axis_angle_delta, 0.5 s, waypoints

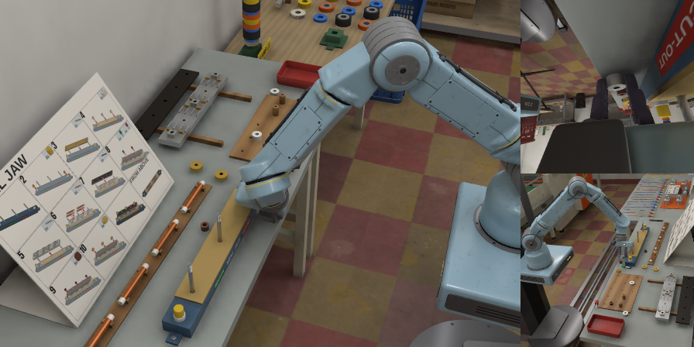R 539 143 16, 0 -44 -90, 100 0 0, 23. Base. Camera 238 1097 1003, 25 -71 -66, -94 -33 0

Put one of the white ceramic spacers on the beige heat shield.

position: 3.2 12.2 12.4; rotation: -0.02 0.01 1.00 14.0; gripper: 1.4
